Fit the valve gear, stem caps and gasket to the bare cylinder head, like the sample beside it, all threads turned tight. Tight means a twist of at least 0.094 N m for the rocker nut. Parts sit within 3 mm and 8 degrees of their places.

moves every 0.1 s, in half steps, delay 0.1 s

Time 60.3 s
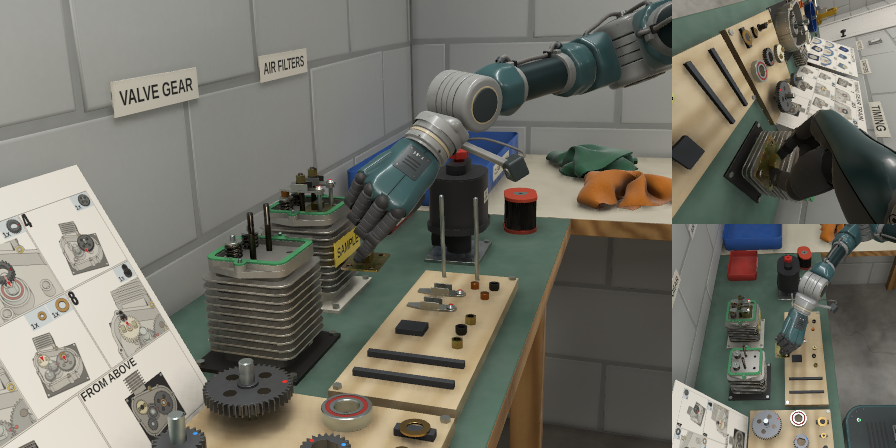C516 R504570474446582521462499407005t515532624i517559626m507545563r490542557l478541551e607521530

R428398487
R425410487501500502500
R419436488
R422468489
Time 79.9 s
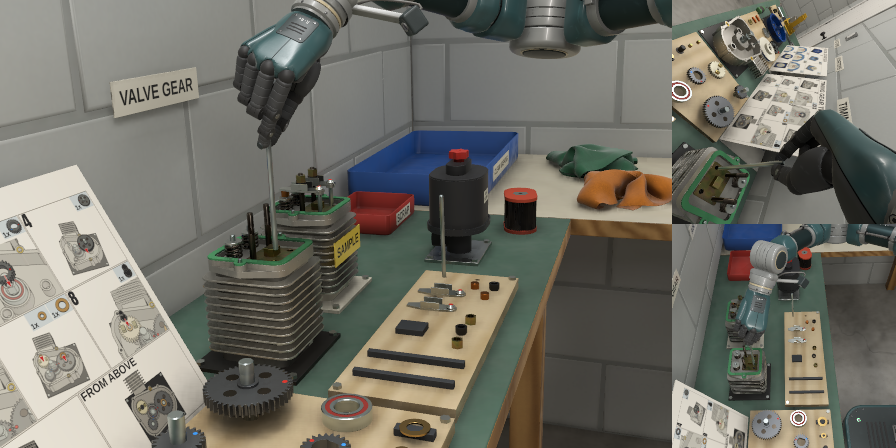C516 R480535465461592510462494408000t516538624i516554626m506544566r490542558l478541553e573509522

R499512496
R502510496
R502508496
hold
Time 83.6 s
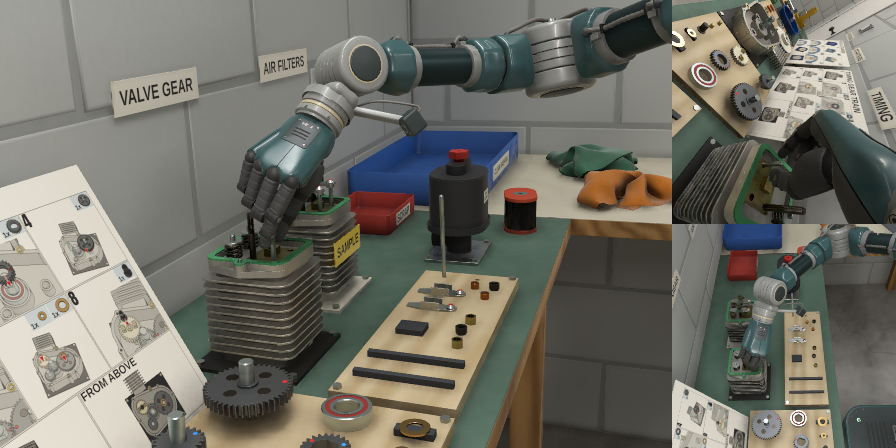C516 R479564465462592507462492408007t515531625i515562626m507544572r490541565l479540558e577522521

R576486574e586478543
R585492587503500500500m500499501e602476541
R586496589504500499500
R588498587504500499500
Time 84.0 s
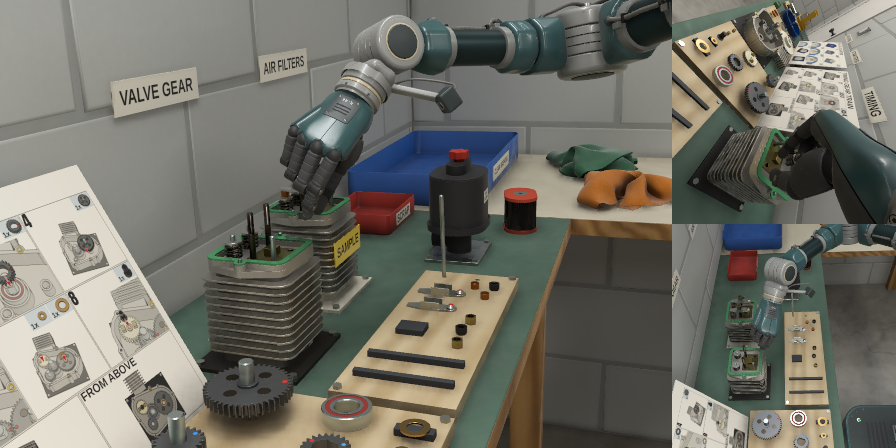C516 R491559476462592509462493408007t515531625i515562626m507544574r490540566l478539559e593517529

R587498586504500499500
R585500587504500499500
R583502584504500499500
R577504578504500499500
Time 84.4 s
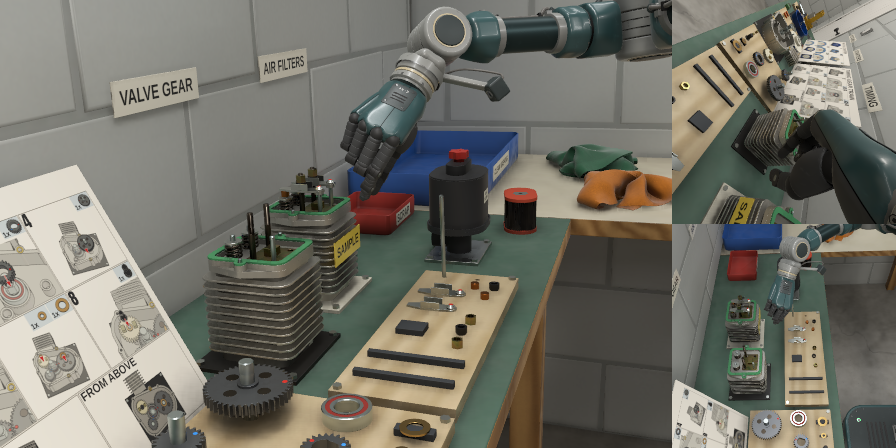C516 R511559497461592512462496407006t515531625i515562626m507543574r490540566l478539559e615512533

R570504573503500500500
R565504569503500500500
R563504566504500499500
R561506560504500499500
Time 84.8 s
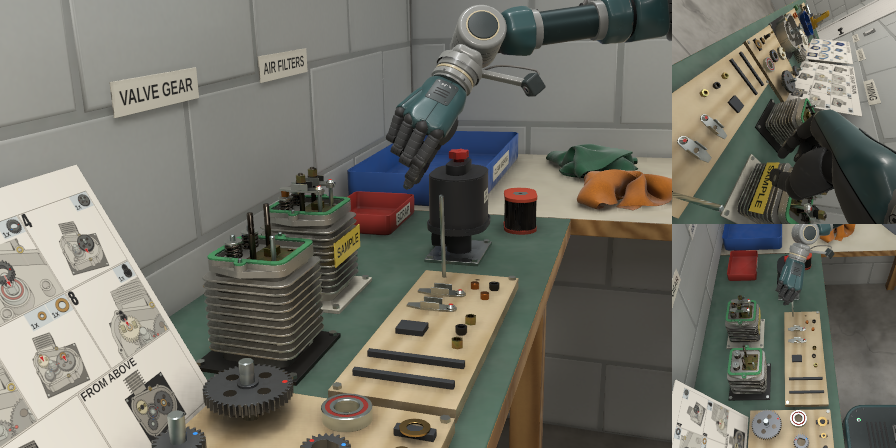C516 R527560513461591514462498407006t515531625i515562626m507543574r490540566l478539559e632506532

R548514547
R528526527
R510528508
hold
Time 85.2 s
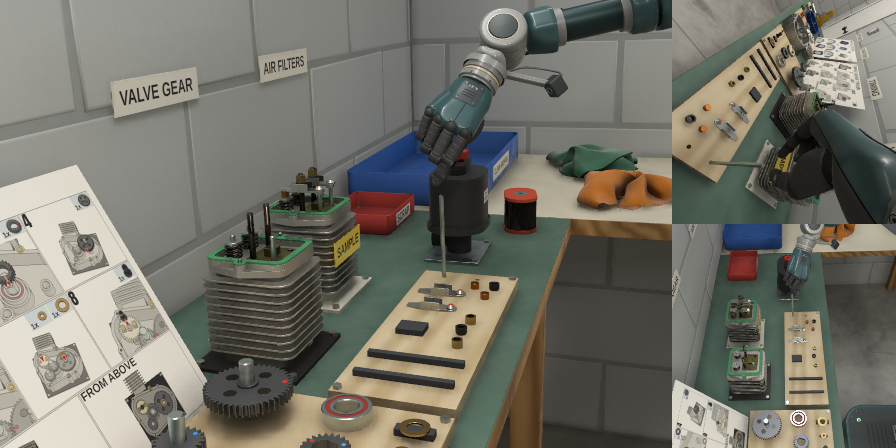C516 R536562523461591515462500407006t515531625i515562626m507543574r490540566l478539559e639501531

hold
R502498496
hold
hold
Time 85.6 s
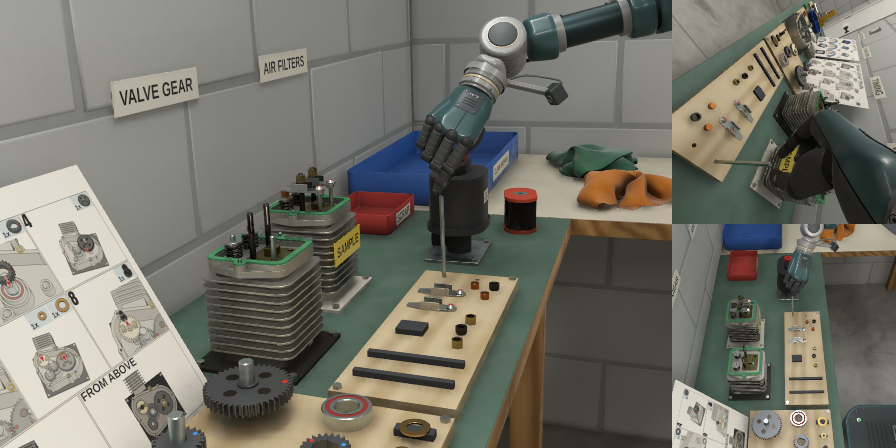C516 R537565524461591515463500407006t515531625i515562626m507543574r490540566l478539559e639501531

hold
R500512497
R500526497501502502500
R500530497
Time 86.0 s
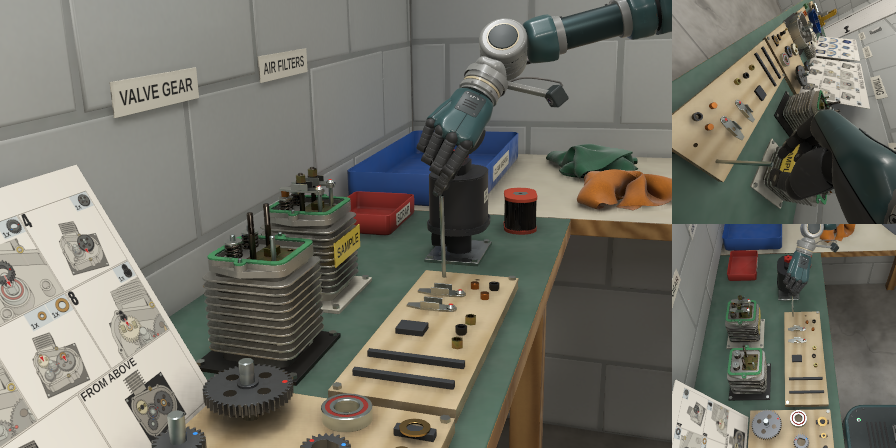C516 R537566524461591515463500407006t515531625i515562626m507543574r490540566l478539559e639502531

R500522497
R500512497
hold
hold
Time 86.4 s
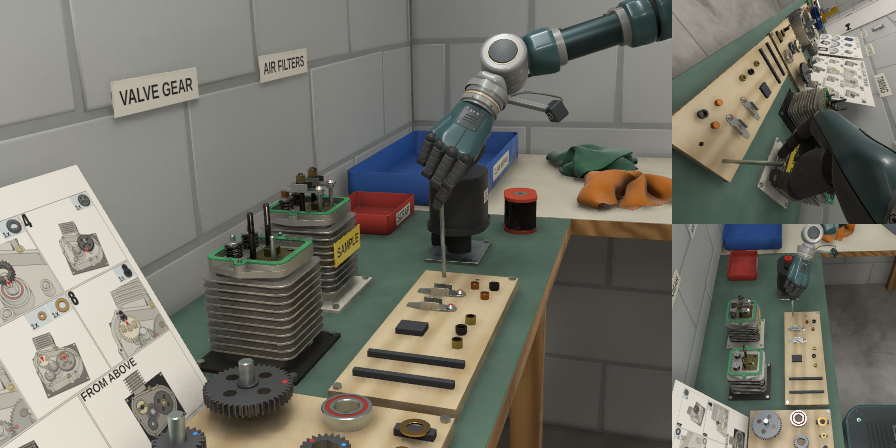C516 R537571524461591516462500408006t515531625i515562626m507543574r490540566l478539559e639503531

hold
Rt500506500i501494500
hold
Rt500506500i501493500
Rt500505500i501493500
Rt500505499i501494499
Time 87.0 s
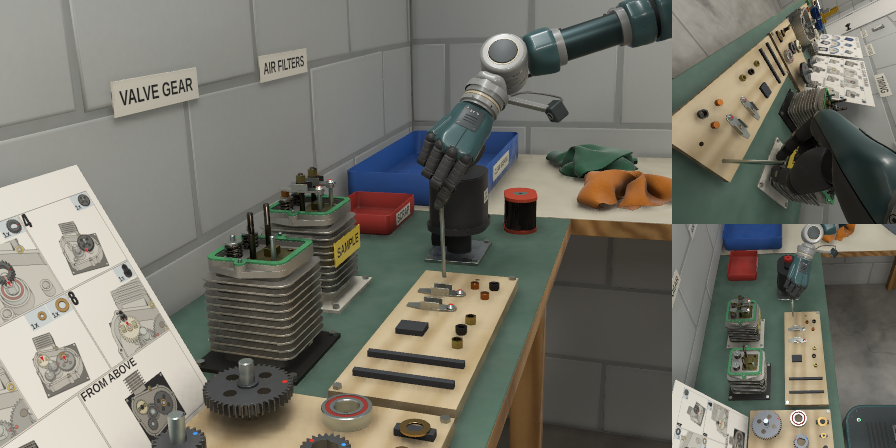C516 R537571524461591516462500408000t515537625i516557626m507543574r490540566l478539559e639503531

Rm500500499
Rt501507497i501493497m500500497r500500497l501501498
hold
Rt501509497i501491497m500500497r500500497l501501497
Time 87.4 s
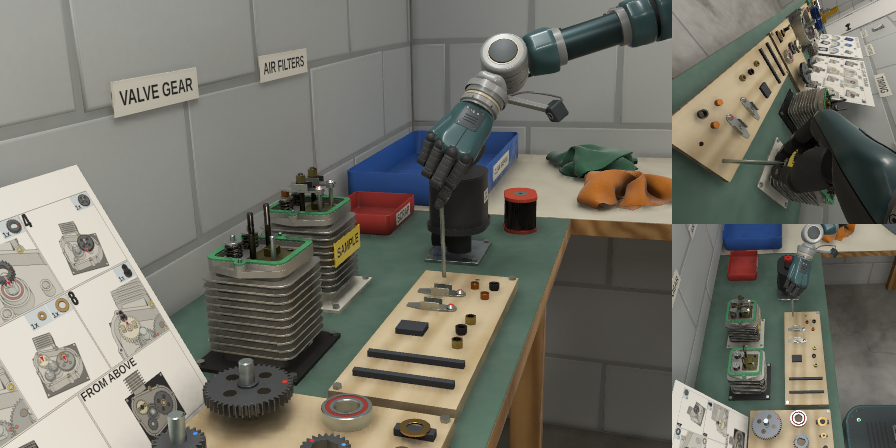C516 R537571524461591516462500408000t515538625i516555626m507543573r490540565l478539559e639503531

Rm500500497r500500497
hold
Rm500500497r500500497l500500498
hold
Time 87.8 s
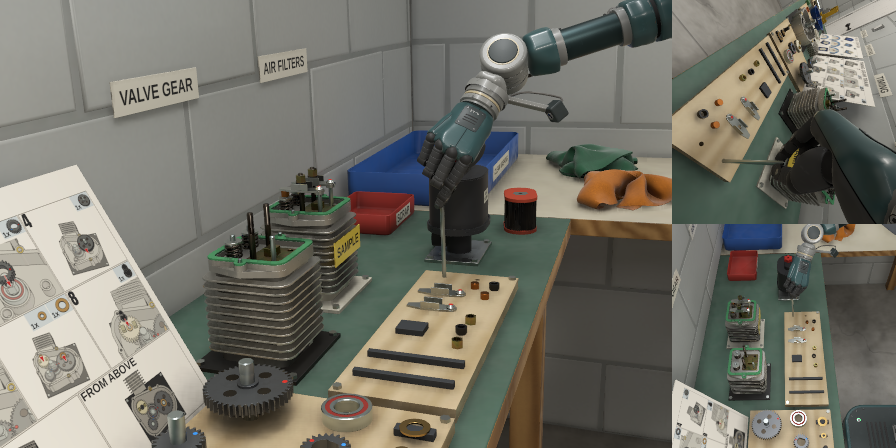C516 R537571524461591516462500408000t515538624i516554626m507543569r490540561l479540555e639503531

R500492497m500500497r500501498l500500498
R500480497
R497464492
R491452487
R476438476
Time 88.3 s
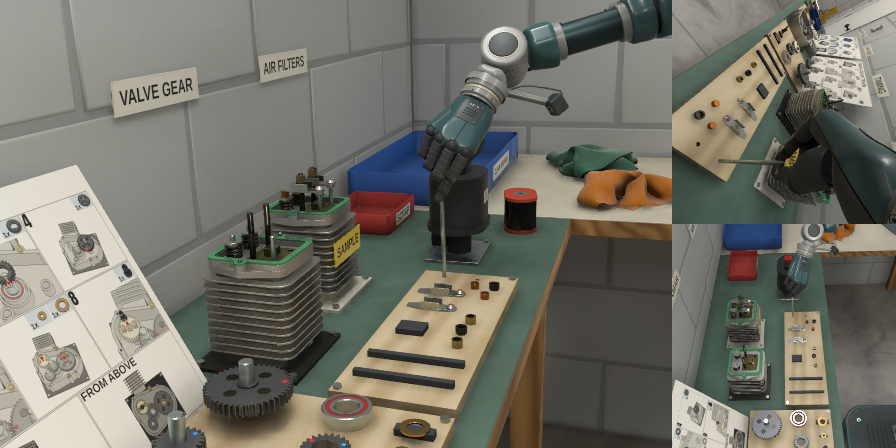C516 R536567524461591516462500408000t515538624i516554626m507543566r490541559l479540554e639502531

R459426458498500501500
R444420444
R434424434498500501500e440512512
R428430428497500502500e425514511
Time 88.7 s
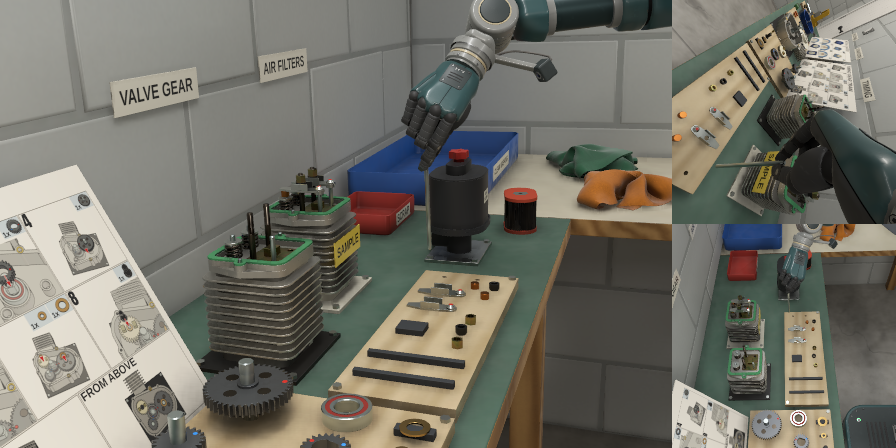C516 R529553517460590515462499408000t515538624i516554626m507543566r490541559l479540554e634504532

R424434426e418518508
R423442425e409516505
R423444425498500501500
R423450425497500502500
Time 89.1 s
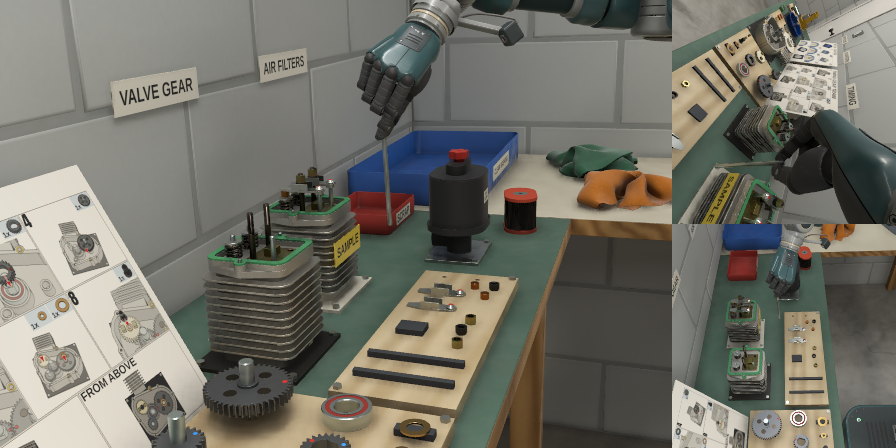C516 R513540502460590514461497408000t515538624i516554626m507543566r490541559l479540554e617507534

R426458425
R428470428500498503500
R430484432500498503500
R435498435
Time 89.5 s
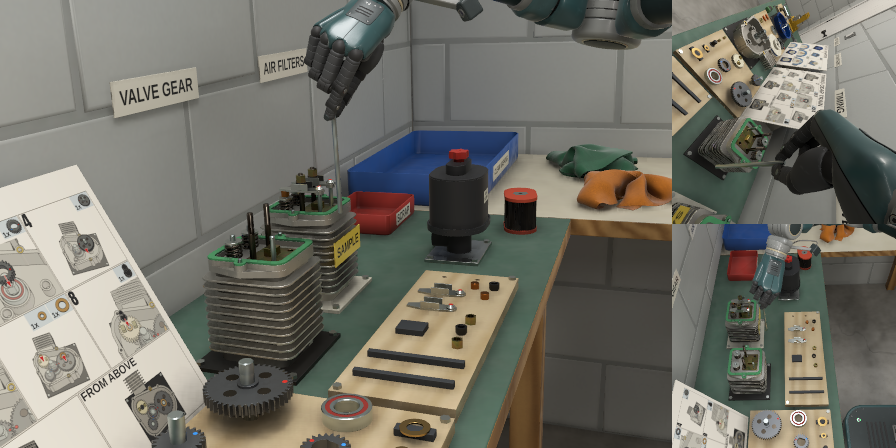C516 R496531487459590512462495408000t515538624i516554626m507543566r490541559l479540554e596508532

R440510439497500502500
R456518455
R477526474
R495522489e499504498
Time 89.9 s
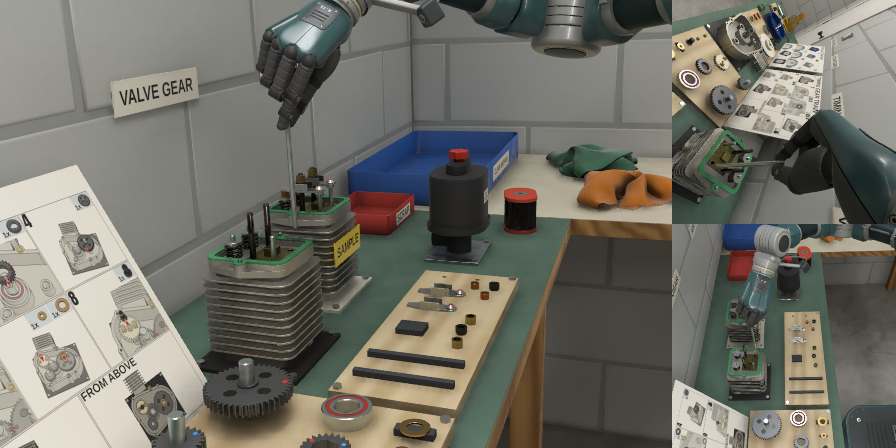C516 R485532477458590511462494408000t515538624i516554626m507543566r490541559l479540554e582510527

Re503500500
hold
hold
R500500497
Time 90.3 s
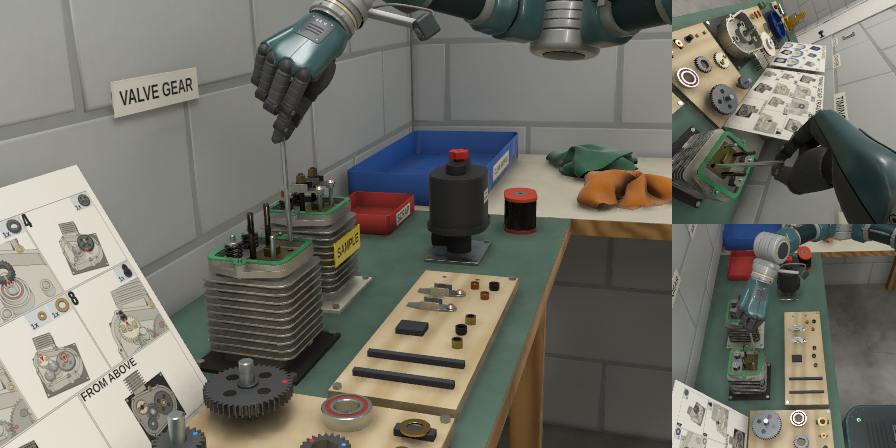C516 R483536475458590511462493408000t515538624i516554626m507543566r490541559l479540554e581510526

hold
hold
hold
R500504497
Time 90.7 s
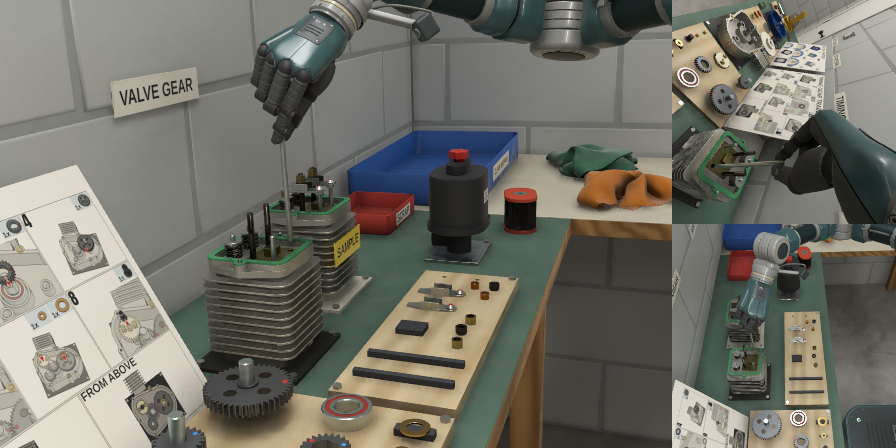C516 R483536475458590511462493408000t515538624i516554626m507543566r490541559l479540554e581511526

R498510497
R499512496
R500510497
R502508496
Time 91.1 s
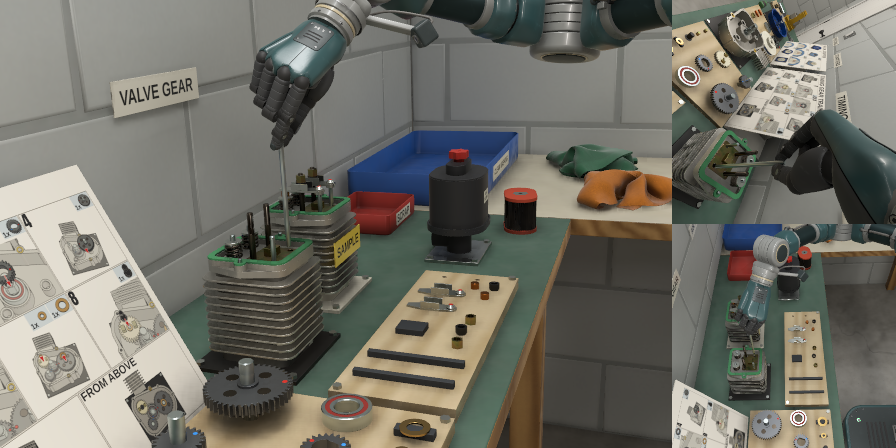C516 R483538475458590511462493408000t515538624i516554626m507543566r490541559l479540554e581511526

R500506497
R502504496
hold
hold
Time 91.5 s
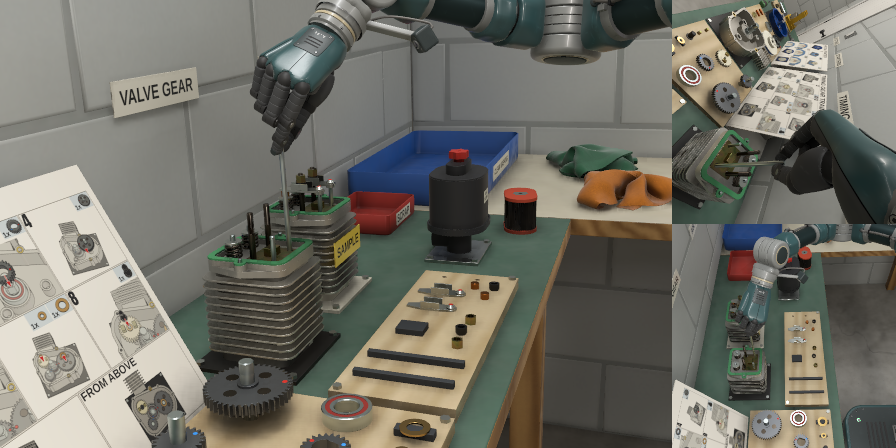C516 R483539475458590511462493408000t515538624i516554626m507543566r490541559l479540554e582512526

hold
R502514499
R503532498500500503500
R504548499
R504556499500502503500
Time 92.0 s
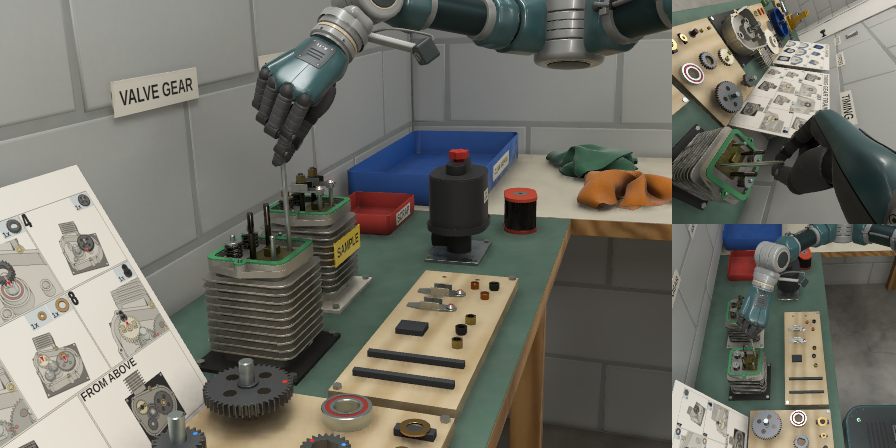C516 R483543475457590510463493408000t515538624i516554626m507543566r490541559l479540554e582514526

R502564499
R500570497
R500566497
R502560496e508520497
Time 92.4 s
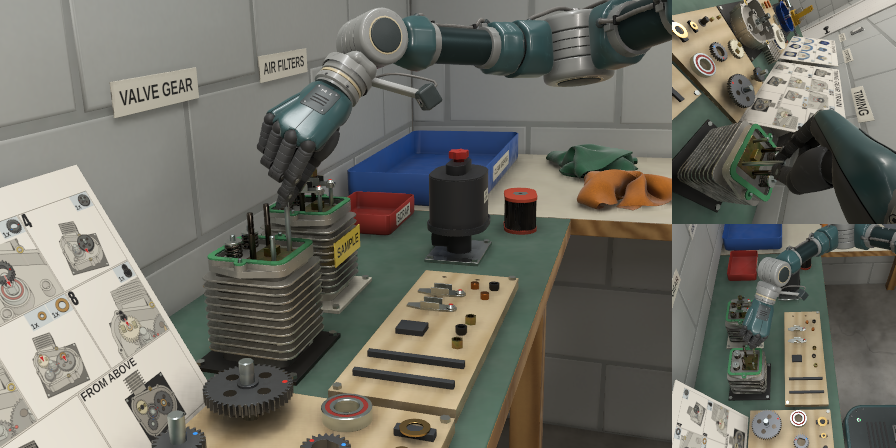C516 R483555476456589511462492408000t515538624i516554626m507543566r490541559l479540554e585520525

R502544496
R502526496
R500512497
hold
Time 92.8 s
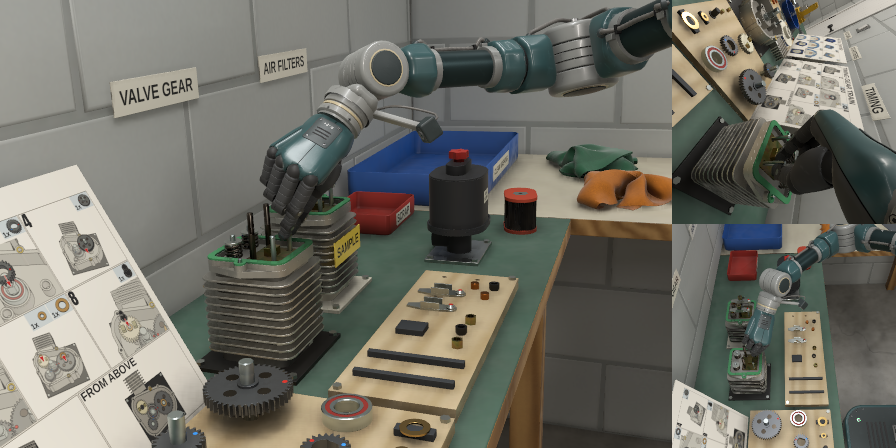C516 R483565475456589511462492408000t515538624i516554626m507543566r490541559l479540554e586523525

hold
R502498496
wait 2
Rt501506499i501493498m500501499r500501499l500501499
Rt500502499i500498499m500501500r500500499l500500499
Rt500499500i500501500m500499500r500499500l500500501
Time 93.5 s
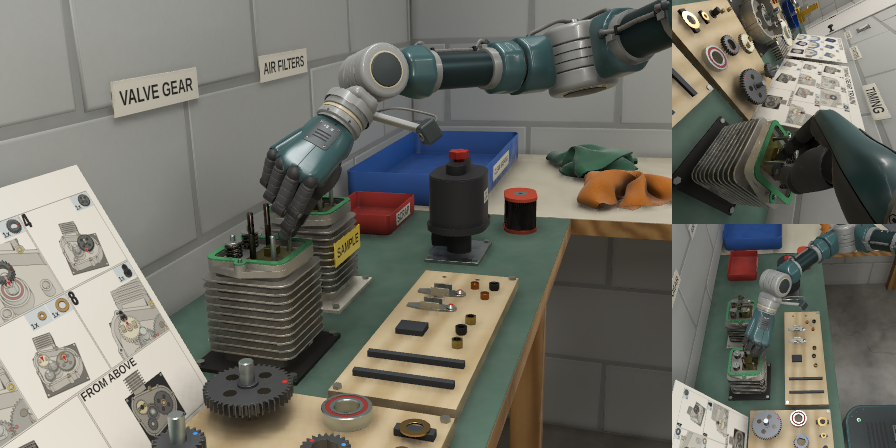C516 R483566475456589511462492408000t515538624i516555626m507544566r490541559l479540553e586523525

Rt500499500i500501500m500499501r500499501l500499501
Rt500498500i500502500r500500501
Rt500498500i500502500
Rt500495500i499507500m500500501r500500501l500500501
Rm500500504r500500503l500500502
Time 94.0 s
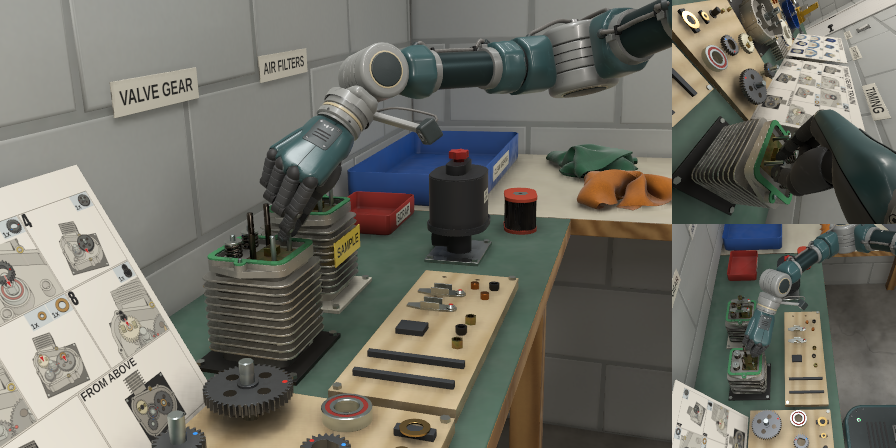C516 R483566475456589511462492408000t515536625i516557626m507543566r490541559l478540554e586523525

Ri499504500m500500505r500499504
Rm500500505r500499504
Ri500500499m500500502r500500504l501500502
Rm499500502r500500502
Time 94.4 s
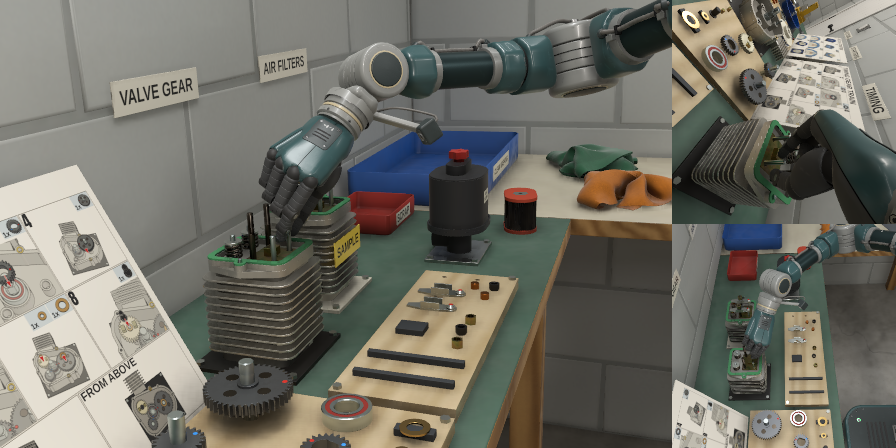C516 R483566475456589511462492408006t515532625i515562626m507543571r491540562l478540556e586523525

Rm499500502r500500502
Rl500500502
R502496496
R505482497
R512464496l500499501
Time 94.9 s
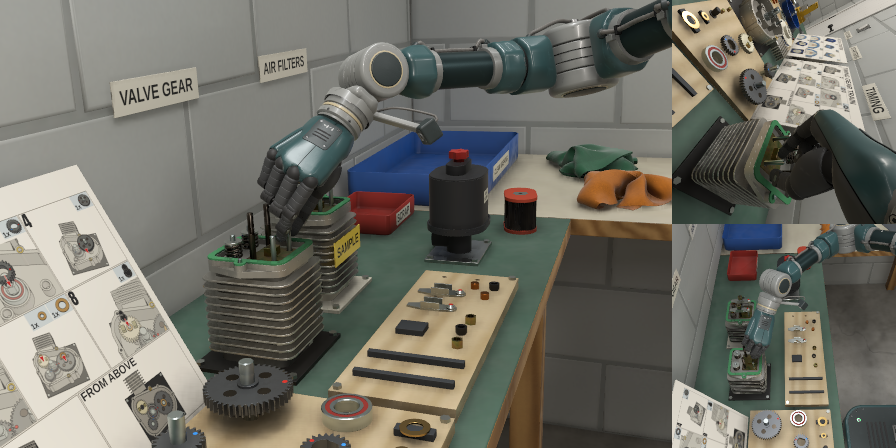C516 R483565475456589511462492408006t515531625i515562625m506543574r491540566l479540559e586523525

R526448502499506498500
R539442507497512495500
R541456513497514495500
R535476512497512495500
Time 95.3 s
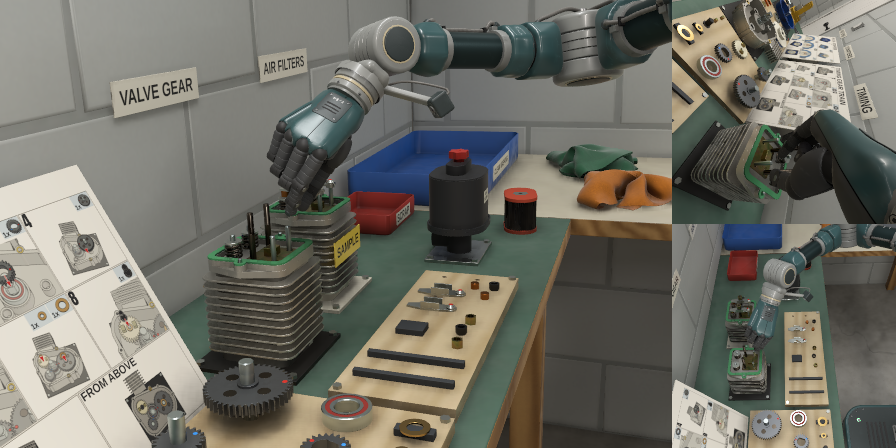C516 R486558476457590511459492409006t515531625i515562625m506543574r491540566l479539560e589519527

R521492505
hold
hold
hold
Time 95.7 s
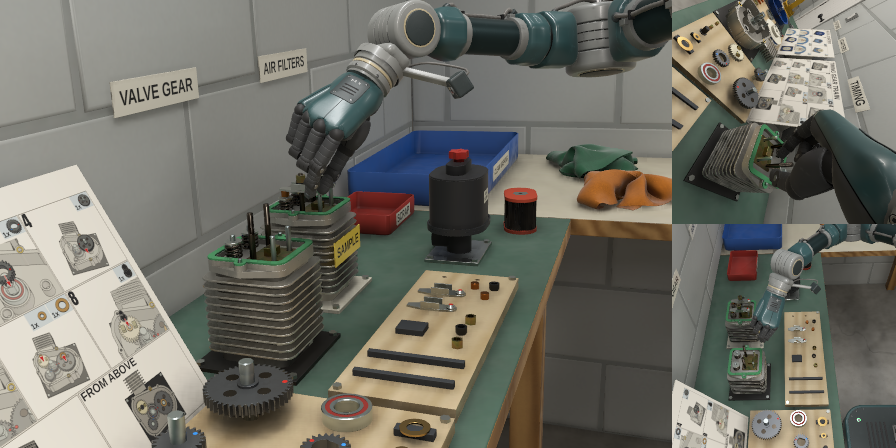C516 R493553478460591512453491412006t515531625i515562625m506543574r491540566l478539560e594517529

hold
Rt500496501i499506502
Rt500483502i499521503
Rt500468501i499531501
Rt501465498i500534497
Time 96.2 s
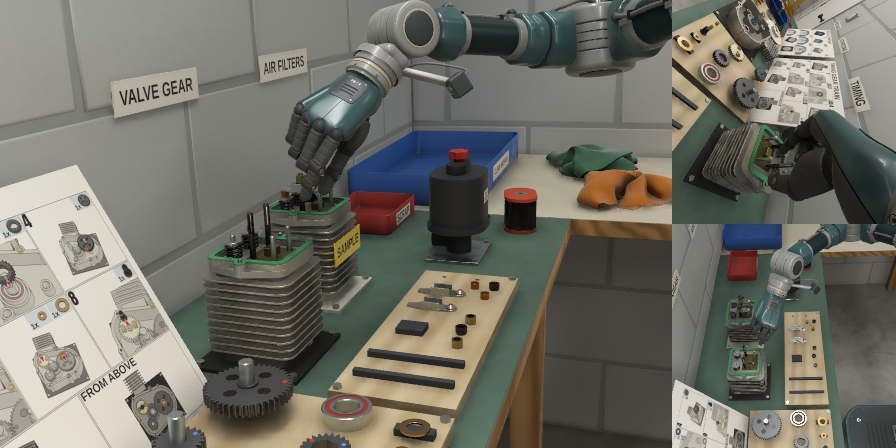C516 R492553478460591512453491412023t515522626i515576628m506543574r491540566l478539560e594517529

Rt501472496i501524495
Rt500485497
hold
hold
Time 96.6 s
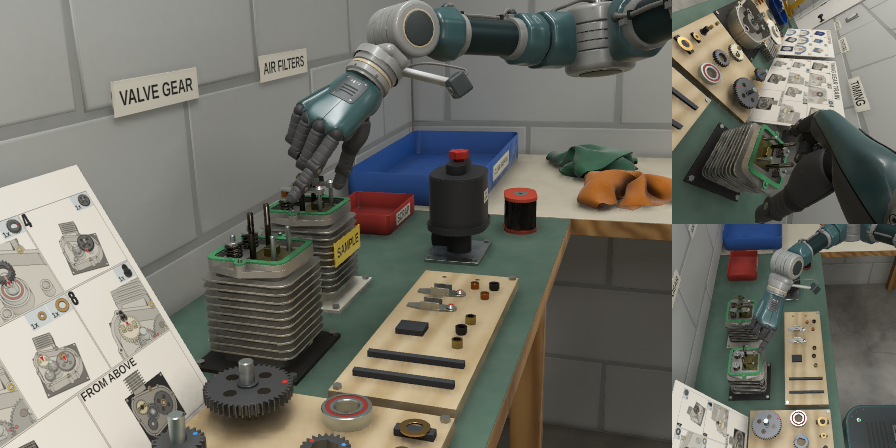C516 R492553478460591512453491412069t515489623i515602625m506543574r491540566l478539560e594517529

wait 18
R518498505498506497500t500509501i500496500
R536498514495512493500t500515501i500490500
R555502520494520492500t500515499i500490500
R563508524491524491500t500511494
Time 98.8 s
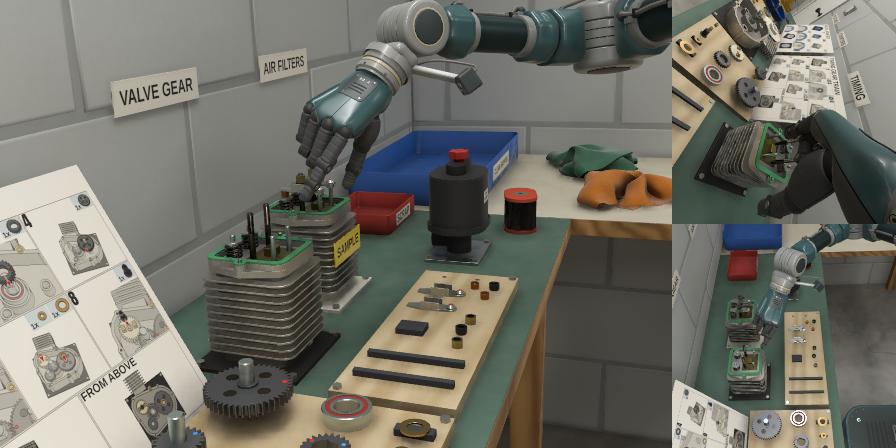C516 R497553480464592512448491415054t515499624i515593627m506543574r491540566l478539560e597517530

R566520525490526490500t500511487i499493490
R563528524492526489500t501511484i500489483
R559538522492526489500t501510488i501490483
R555542520492524489500t501512494i501491491
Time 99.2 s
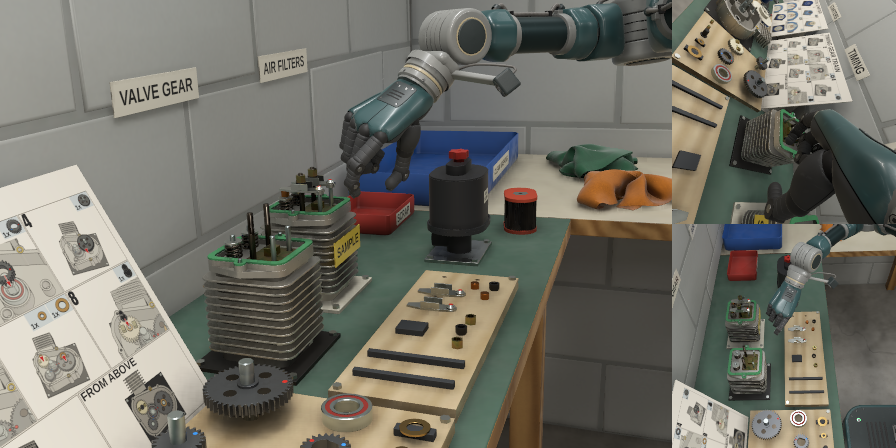C516 R511558486472595512432490427032t516514610i515580613m506543574r491540566l478539560e611514532

R553548519490524490500i502490497
R551550521493524490500t501510499i501489499
R551552521493524490500t500499499i500499499
R550550519493524490500t500500499i500500499m500500497r500500498l501501498
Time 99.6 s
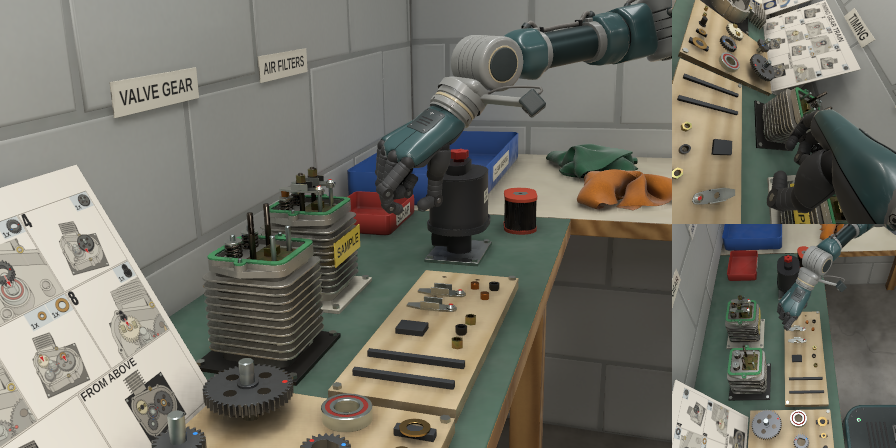C516 R522568491481598510420491441015t517526606i517568607m506543574r491540566l478539560e622513533

R551550518490524490500t500497500i500497500m500501500r499500500l501500500
R553550519490524490500t500502501i500496501m500500501
R551552521493524490500t500504501i500496501r500500501l500500501
R551550521493524490500i500498500
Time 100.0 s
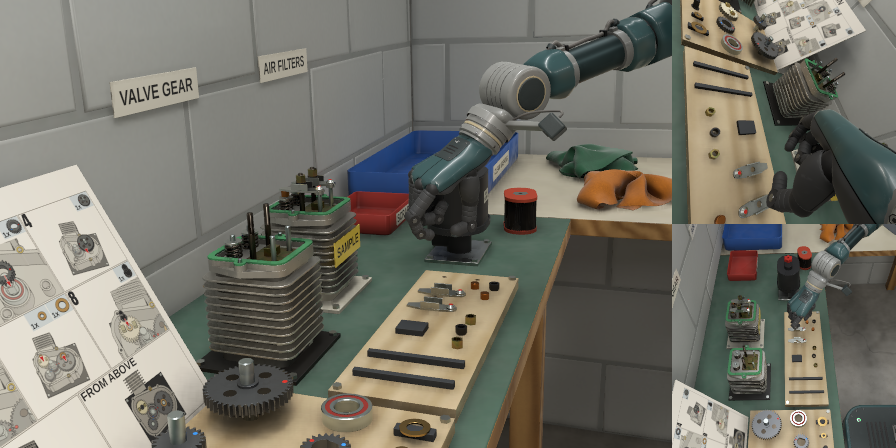C516 R533579495490599506410494456015t517525607i517567608m506543574r490540566l479539559e631510532

R551550521493524490500t500500499
R551550521493524490500t500501499i500496499m500500499r500501499l500500499
R546550517493520490500i500499500m500501500r500501500l500499500
R536546514494516492500t501500500i500499500l500499500
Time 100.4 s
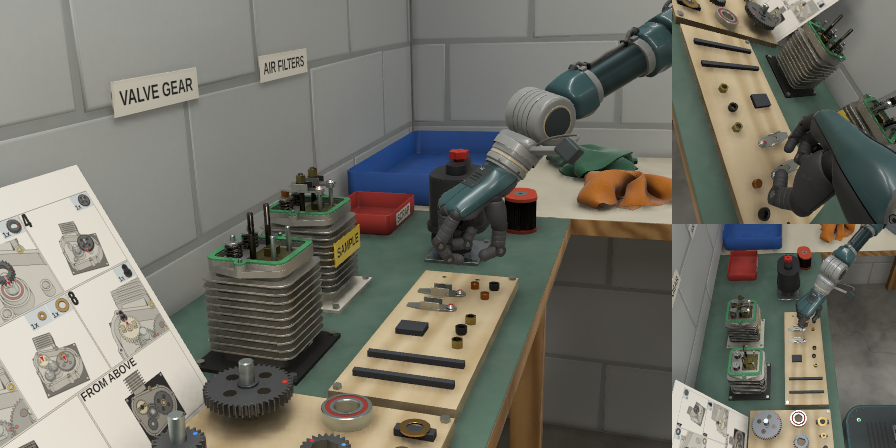C516 R544590500498600502404498472011t517527606i518564608m506543574r490540566l479539559e637508531

R522540507498510497500t501501500i500501500r500500501l500500501
R509530499
R502516496
R499504496500500500500
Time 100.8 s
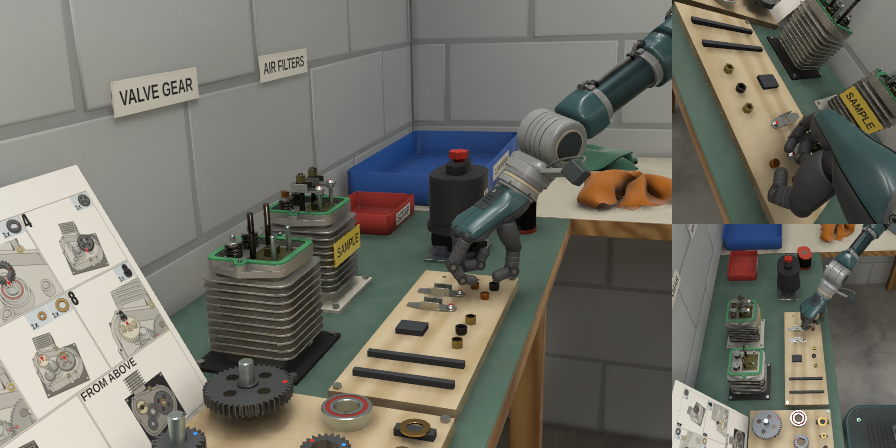C516 R547597501500600500402500478011t518529606i518565608m506544574r490541566l479539560e638508530

hold
hold
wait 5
R499512498
R500524500
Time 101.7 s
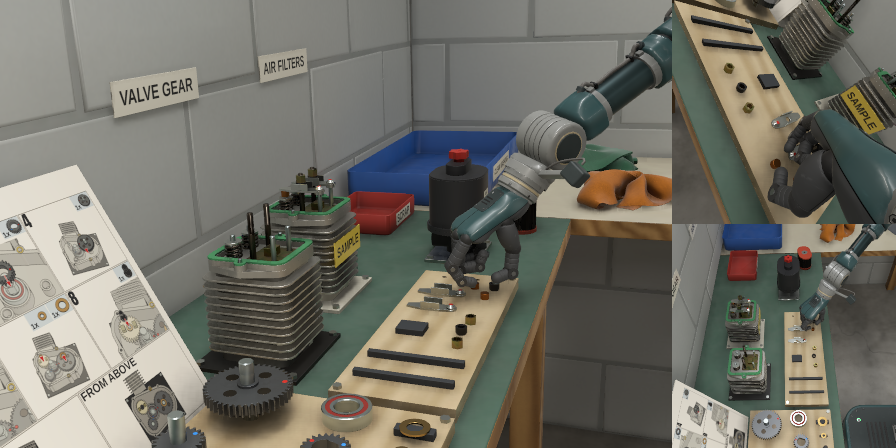C516 R547598501500600500402500478011t518529606i518565608m506544574r490541566l479539560e638509530

R502528499
R502520499
R500510497
hold
